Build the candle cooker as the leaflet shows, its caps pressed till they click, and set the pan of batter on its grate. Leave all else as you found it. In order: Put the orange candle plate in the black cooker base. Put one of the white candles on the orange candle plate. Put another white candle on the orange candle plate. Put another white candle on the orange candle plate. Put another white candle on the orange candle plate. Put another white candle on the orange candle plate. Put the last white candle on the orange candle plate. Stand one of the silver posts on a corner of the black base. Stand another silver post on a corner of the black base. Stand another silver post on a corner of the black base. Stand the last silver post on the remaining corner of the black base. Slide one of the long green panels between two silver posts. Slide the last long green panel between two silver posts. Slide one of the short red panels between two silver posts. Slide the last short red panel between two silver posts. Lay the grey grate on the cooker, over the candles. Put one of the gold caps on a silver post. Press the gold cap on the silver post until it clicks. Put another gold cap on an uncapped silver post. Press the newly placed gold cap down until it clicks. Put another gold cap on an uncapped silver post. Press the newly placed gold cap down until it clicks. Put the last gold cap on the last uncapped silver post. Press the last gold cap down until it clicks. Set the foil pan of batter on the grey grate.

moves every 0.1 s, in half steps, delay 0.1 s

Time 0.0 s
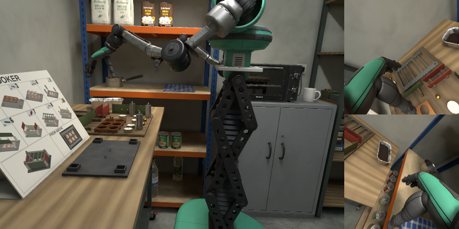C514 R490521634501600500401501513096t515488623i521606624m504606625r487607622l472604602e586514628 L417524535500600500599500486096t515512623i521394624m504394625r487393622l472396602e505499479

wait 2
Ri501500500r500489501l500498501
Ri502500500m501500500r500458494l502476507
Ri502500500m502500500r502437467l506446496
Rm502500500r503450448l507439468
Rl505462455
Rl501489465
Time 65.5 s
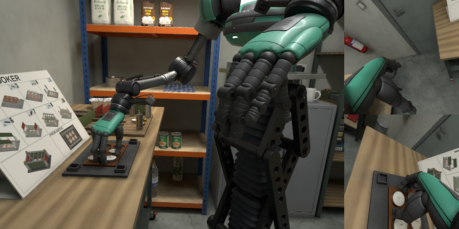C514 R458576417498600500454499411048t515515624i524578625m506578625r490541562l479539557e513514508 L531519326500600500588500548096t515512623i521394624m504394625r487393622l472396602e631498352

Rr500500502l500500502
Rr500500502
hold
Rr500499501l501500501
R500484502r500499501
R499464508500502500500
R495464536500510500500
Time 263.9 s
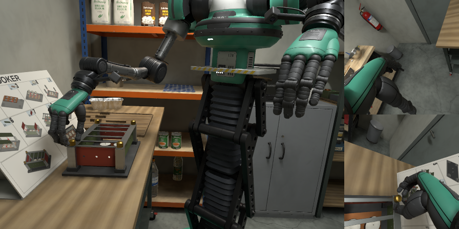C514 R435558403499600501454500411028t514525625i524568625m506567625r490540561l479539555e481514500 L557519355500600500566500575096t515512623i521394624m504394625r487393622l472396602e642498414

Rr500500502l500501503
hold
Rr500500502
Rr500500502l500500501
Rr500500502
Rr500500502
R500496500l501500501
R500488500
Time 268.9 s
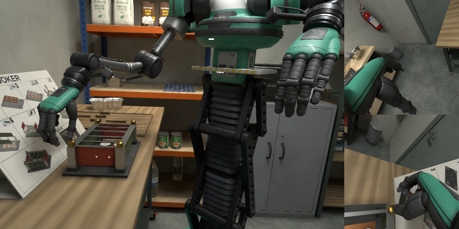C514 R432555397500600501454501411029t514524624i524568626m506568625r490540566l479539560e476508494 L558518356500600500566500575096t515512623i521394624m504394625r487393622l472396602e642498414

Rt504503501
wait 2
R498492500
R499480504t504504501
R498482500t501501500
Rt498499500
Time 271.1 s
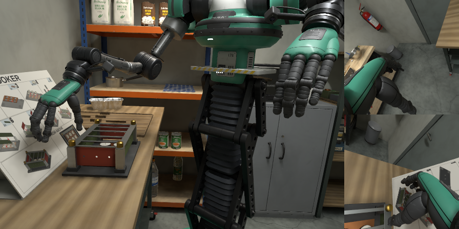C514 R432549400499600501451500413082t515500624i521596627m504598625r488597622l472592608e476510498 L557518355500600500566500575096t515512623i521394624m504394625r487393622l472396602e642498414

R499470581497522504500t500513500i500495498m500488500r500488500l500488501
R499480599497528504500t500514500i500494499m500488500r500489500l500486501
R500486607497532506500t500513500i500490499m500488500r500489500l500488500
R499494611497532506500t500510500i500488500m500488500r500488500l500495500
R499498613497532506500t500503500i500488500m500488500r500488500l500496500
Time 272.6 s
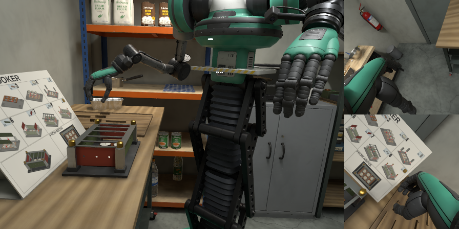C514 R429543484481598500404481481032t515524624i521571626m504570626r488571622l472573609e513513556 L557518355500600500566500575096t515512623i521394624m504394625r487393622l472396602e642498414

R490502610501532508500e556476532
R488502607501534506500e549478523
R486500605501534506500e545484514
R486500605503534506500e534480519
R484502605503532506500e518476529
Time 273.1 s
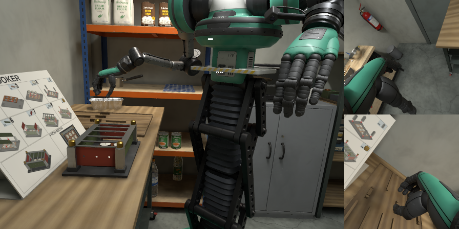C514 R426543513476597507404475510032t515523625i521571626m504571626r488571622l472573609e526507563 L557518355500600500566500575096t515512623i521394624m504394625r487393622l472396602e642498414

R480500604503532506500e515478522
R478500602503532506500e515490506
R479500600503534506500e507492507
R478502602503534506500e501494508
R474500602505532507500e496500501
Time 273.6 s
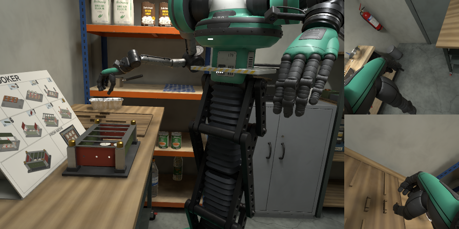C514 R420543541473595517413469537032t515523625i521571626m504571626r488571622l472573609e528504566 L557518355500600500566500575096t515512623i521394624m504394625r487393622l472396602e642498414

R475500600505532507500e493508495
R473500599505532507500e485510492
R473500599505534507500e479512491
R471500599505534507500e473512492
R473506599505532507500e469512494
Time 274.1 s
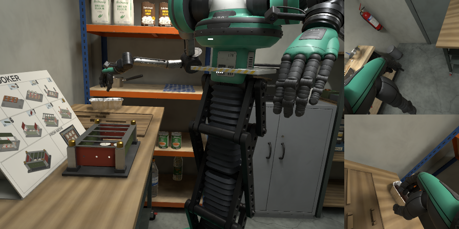C514 R412543568475592529430462560032t515523625i521571626m504571626r488571622l472573609e524506565 L557518355500600500566500575096t515512623i521394624m504394625r487393622l472396602e642498414

R471510599503532506500e463512493
R471520597503532506500e457512490
R472532593505530507500e453512488
R476548577505526505500e455512486
R480558560503520504500
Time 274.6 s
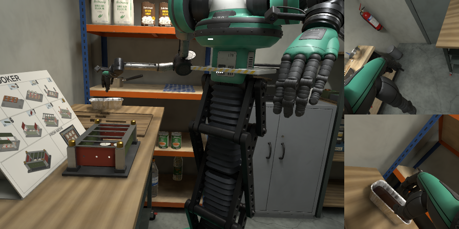C514 R405550594479590538451457576032t515523625i521571626m504571626r488571622l472573609e513509562 L557518355500600500566500575096t515512623i521394624m504394625r487393622l472396602e642498414

R487558535502512502500
R494550513
R498528502
R500508500
hold
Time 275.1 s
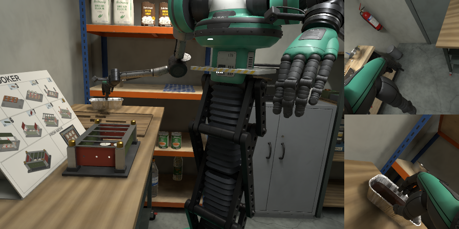C514 R403560599480590540456456578032t515523625i521571626m504571626r488571622l472573609e508511559 L557518355500600500566500575096t515512623i521394624m504394625r487393622l472396602e642498414

hold
R498516498
R498532498500502500500
R498536500
R498534500
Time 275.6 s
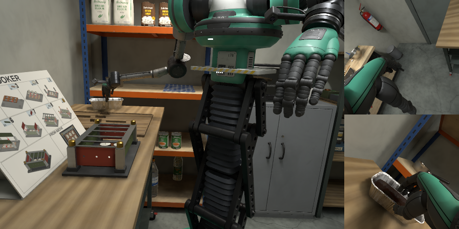C514 R403565599480590540456456578032t515523625i521571626m504571626r488571622l472573609e507512558 L557518355500600500566500575096t515512623i521394624m504394625r487393622l472396602e642498414

R500532500
R500528498
R500516500
R500506500
hold
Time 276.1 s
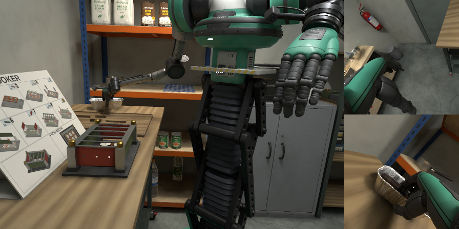C514 R403571599480590540456456578032t515523625i521571626m504571626r488571622l472573609e505513556 L557518355500600500566500575096t515512623i521394624m504394625r487393622l472396602e642498414

Rt500503500i500495500m500496500r500496500l500498500
Rt500506500i500493500m500494500r500494500l500495500
Ri500493500m500494500r500494500
Rt500505500i500493500m500494500r500494500l500495500
Rt500504500i500493500m500494500r500494500l500494500
Rt500504500i500493500m500494500r500494500l500494500
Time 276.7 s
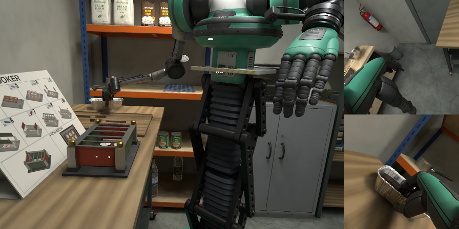C514 R403571599480590540456456578017t516530625i521561626m504563626r488563622l472567610e505513556 L557518355500600500566500575096t515512623i521394624m504394625r487393622l472396602e642498414

Rt499505500i500492499m500494499r500494500l500494500
Rt499505500i500492499m500494499r500494500l500494500
Rt500505500i500498499m500494500r500494500l500494500
Rt500505500m500495500r500495499l501494500
Rt500505500m500496500l501495500
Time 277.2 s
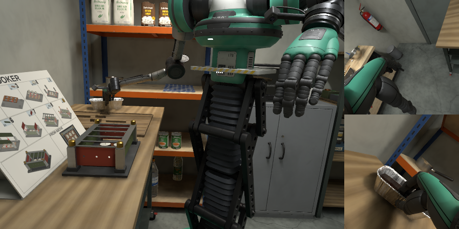C514 R403571599480590540456456578002t515537625i521554626m504553626r487553622l472557610e505513556 L557518355500600500566500575096t515512623i521394624m504394625r487393622l472396602e642498414

Rt500506500
Rt502518493i499490497m500496498r500496500l500495500
Rt505534481i498480491m501490494
Rt507544468i498473485m501486491
R500496500t507542470r502492496
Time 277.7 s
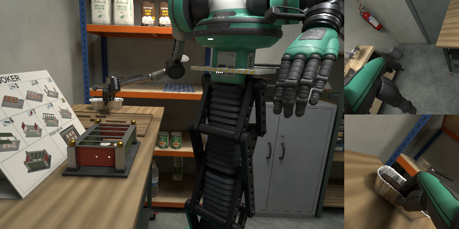C514 R403571599481590540456456578000t516543624i522553625m504551625r487549622l472550610e505513556 L557518355500600500566500575096t515512623i521394624m504394625r487393622l472396602e642498414

R500490500t506542471i497472485m500485491
R500484500e505494511
R500482500r501495497
R500482500
R500486500t505542471i498471483m500486492r500497499
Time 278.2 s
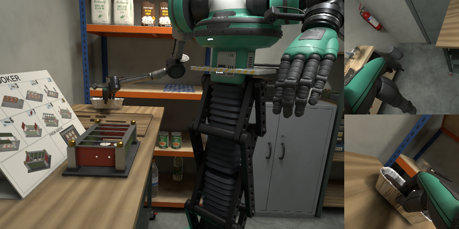C514 R403569599481590540456456578000t517543623i520554626m505550625r488546620l472549610e506512558 L557518355500600500566500575096t515512623i521394624m504394625r487393622l472396602e642498414

R500490498
hold
Ri498471484m501487492r501495498
R502494500
R502480500
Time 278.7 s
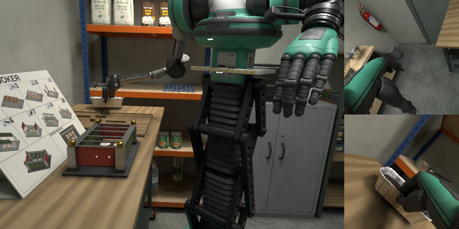C514 R403568599480590540456456578000t517543623i521554626m504549625r488546621l472549610e506512558 L557518355500600500566500575096t515512623i521394624m504394625r487393622l472396602e642498414

R502462498t504542471
R503442492502498500500
R506430485502496500500
R512428473502494500500e528490516
R517432462502490500500t503541472i498471483e530490514
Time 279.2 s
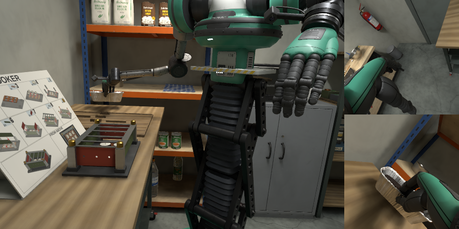C514 R404555597479590540455455577000t517543623i521554626m505549625r488546621l472549610e511510561 L557518355500600500566500575096t515512623i521394624m504394625r487393622l472396602e642498414

R519442448502488500500e535492511
R522452440502486500500
R525466433502484500500
R528474429502484500500
R528482427502484500500e534496499
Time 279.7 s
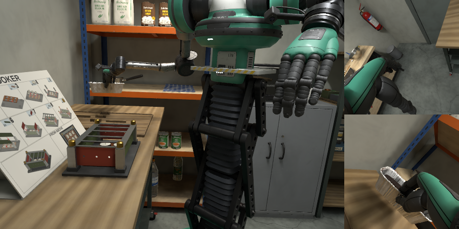C514 R410542581474589537446455571000t517543623i521554625m505549625r488546621l472549610e521509562 L557518355500600500566500575096t515512623i521394624m504394625r487393622l472396602e642498414

R526488425502484500500e526484514
R526494425502482500500e519478525
R528498425502482500500e520484517
R528500425502482500500e520494503
R526498423500484500500e513490508
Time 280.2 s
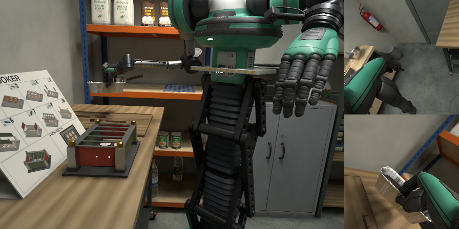C514 R417541561468589534435454561000t517543623i521554625m505549625r488546621l472549610e527506565 L557518356500600500566500575096t515512623i521394624m504394625r487393622l472396602e642498414

R526498423502484500500e507490509
R526498425502482500500t502541473r501495497e500488514
R528500427502482500500e500490512
R528500427502482500500e501498504
R526498425500482500500e501502496
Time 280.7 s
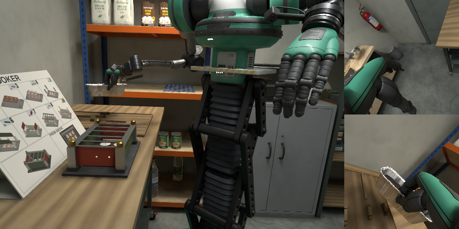C514 R424541541463588530427453549000t517543623i521554625m505549625r487545621l472549610e528503567 L557518355500600500566500575096t515512623i521394624m504394625r487393622l472396602e642498414

R526498423500482500500e499506494
R526498425502484500500e497508492
R526500425502484500500e495510489
R526498425502482500500e493510489
R528500425502482500500e493512489
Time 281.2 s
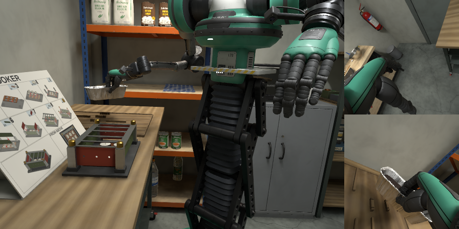C514 R431541520459588524420453536000t517543623i521554625m505549625r487545621l472549610e527506564 L557518355500600500566500575096t515512623i521394624m504394625r487393622l472396602e642498414

R528500425500482502500e492514487
R526498425500482502500e490516485
R526498425502482500500t501541473i497471483r502495497e488516480
R526498425502482500500e489518476
R526498425502484500500e489518474
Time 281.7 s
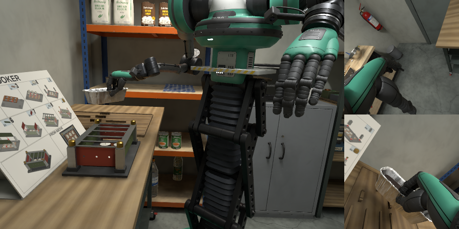C514 R439541500455587518415452522000t517543623i521554625m505549625r488545621l472549610e524510559 L557518355500600500566500575096t515512623i521394624m504394625r487393622l472396602e642498414

R526500425500484500500e487520474
R526500425500482500500
R528500425502482500500
R528498427502482500500
R526498425500482500500
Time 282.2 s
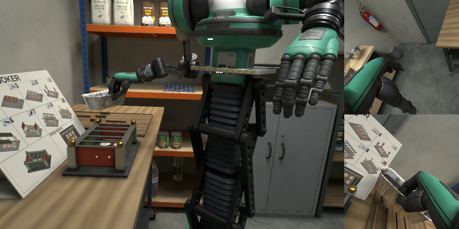C514 R446542479453587512413452508000t517543623i522553625m505549625r488546621l472549610e522516550 L557518355500600500566500575096t515512623i521394624m504394625r487393622l472396602e642498414

R526500425500482500500
R526498425500482502500t500540474m500487493e470516468
R526498425502482502500e456514470
R526498425502482500500e467514463
R526500425500482500500e475514458
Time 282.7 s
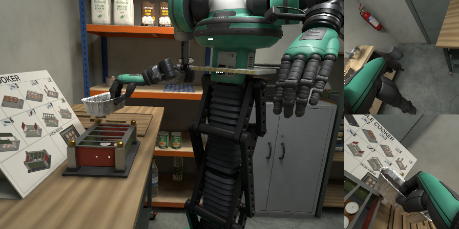C514 R453542458451587504413451493000t516543623i522553625m505549625r488546621l472549610e515520541 L557518355500600500566500575096t515512623i521394624m504394625r487393622l472396602e642498414

R528500425500482500500e465512459
R528500425502482500500e467510457
R526500425502482500500e468506455
R526504427500484500500e466504455
R523508434500486502500e477504461
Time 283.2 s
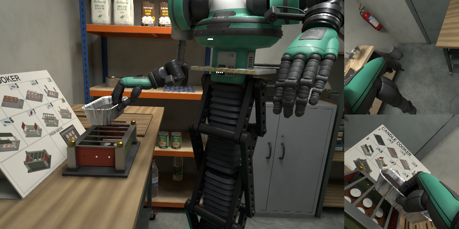C514 R461543438451587498415451479000t516543623i522553625m505549625r488546621l472549610e507522528 L557518355500600500566500575096t515512623i521394624m504394625r487393622l472396602e642498414

R516516456500490500500e489504474
R509518477500494500500e485500488
R505512493e486498498
hold
hold
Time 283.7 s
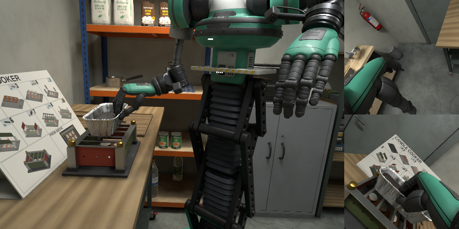C514 R464547429451587495417451473000t516543623i522553625m505549625r488546621l472549610e504522524 L557518355500600500566500575096t515512623i521394624m504394625r487393622l472396602e642498414

hold
hold
R500500498500500502500
R500502498499500504500t499540475
R500504498
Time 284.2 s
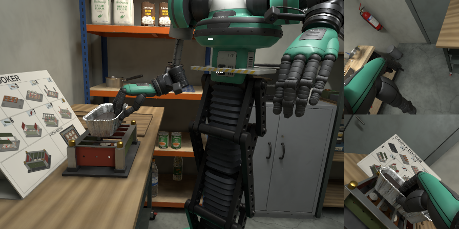C514 R464548429451587495417451473000t516543623i522553625m505549625r488546621l472549610e504522524 L557518355500600500566500575096t515512623i521394624m504394625r487393622l472396602e642498414

R500506500
R500508500
R502510500
R502508500
R500506500
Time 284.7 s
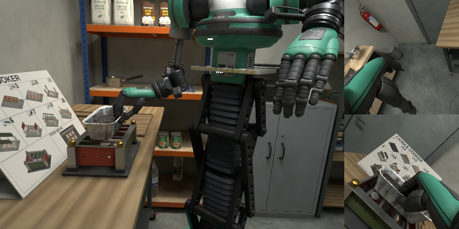C514 R464550429450586494417450473000t516542624i522553625m505549625r488546621l472549610e504522524 L557518355500600500566500575096t515512623i521394624m504394625r487393622l472396602e642498414

R500504500
hold
hold
hold
R500500500
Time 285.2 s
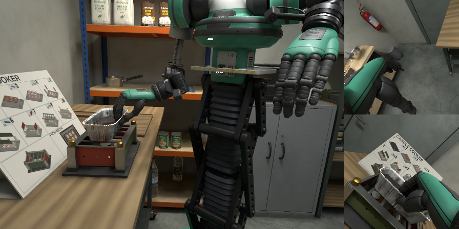C514 R464551429450586494417450473000t516542624i522553625m505549625r488546621l472549610e504522524 L557518355500600500566500575096t515512623i521394624m504394625r487393622l472396602e642498414

R500502500
hold
R500502500500500500500t499531483i497477488m500491494r501496498
Rt498511496i499492497m500497498r500499499
Rt500499500i500501500m500501500r500501500l500501500
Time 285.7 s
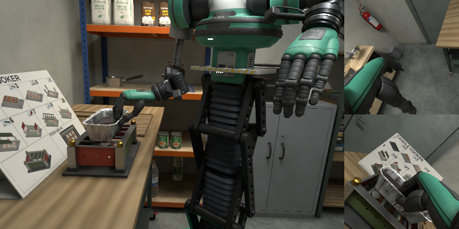C514 R463551429450586494417450474000t516542624i522554626m503549625r488546621l472549610e504522524 L557518355500600500566500575096t515512623i521394624m504394625r487393622l472396602e642498414

R502502500t500499500i500501500r500501500l500502500
Rt500498500i500501500m500501500r500502500l500503500
Rt499498500i500501500m500502500r500502500l500503500
Rt499494500i500504499m500507500r500507500l501506500
Rt499489500i500511499m501513500r500515501l499513500
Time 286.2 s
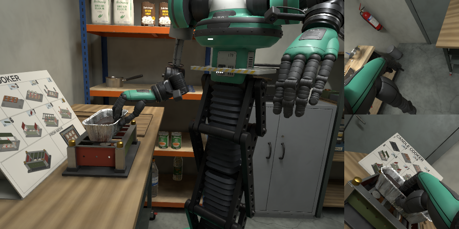C514 R464552429450586494417450473001t516539624i522557626m503552625r488549621l473553610e504522524 L557518355500600500566500575096t515512623i521394624m504394625r487393622l472396602e642498414

Rt499485500i499515499m501515500r500518501l500517500
Ri499510500m501512500r500512500l500511500
Rm500507500r499509500l500509499
hold
Ri500499500
